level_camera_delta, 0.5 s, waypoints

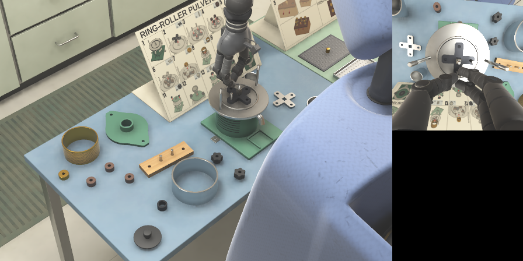R 121 1187 1389, -2 100 -4, -73 -4 -68, 0, tips 0 -10 176, 15 10 178, -15 5 176. Base. Camera 1360, 1 71 70, 100 -1 0

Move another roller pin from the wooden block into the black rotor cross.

R500508503496500503500t500504499i500492497m500499499 B500500500
